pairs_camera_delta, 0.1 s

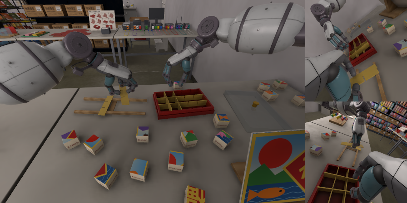R 112 -91 619, -2 87 49, -99 -8 10, 27, tips 22 34 153, 30 81 154, 5 81 154. L -133 -39 593, 3 70 71, -97 20 -16, 13, tips 24 -34 133, 26 -80 136, 9 -55 85. Base. Camera 429, 0 -77 -63

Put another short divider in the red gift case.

R: position x=-3 y=-10 z=-11 rotation rx=-8.0 ry=+13.5 rz=+3.3 grip=-1 thumb thumb_x=+0 thumb_y=+0 thumb_z=+0 index index_x=+0 index_y=+0 index_z=+0 middle middle_x=+0 middle_y=+0 middle_z=+0 | L: position x=+37 y=-7 z=-13 rotation rx=+6.5 ry=-9.0 rz=-11.9 grip=-13 thumb thumb_x=+0 thumb_y=-2 thumb_z=-1 index index_x=+0 index_y=+5 index_z=-2 middle middle_x=+0 middle_y=+0 middle_z=+1 | base forward=+0 left=+0 turn_left=+0.0
